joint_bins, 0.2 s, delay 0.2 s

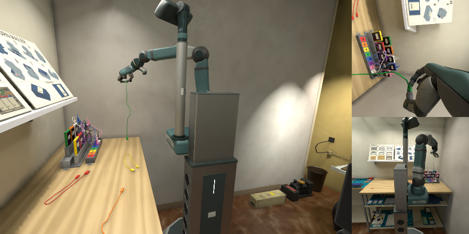R joints -56 -3 99 31 -55, 380 441 483, 64 8 -76, -12 99 0, 4, tips 14 33 107, 20 58 109, 7 45 63. Torso joints 650. Base. Camera -892 439 501, 94 -28 -20, -28 -96 3

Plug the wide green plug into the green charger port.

128 128 128 128 128 0 128 128 128 128 128 128 128 128 128 128 84 128 128
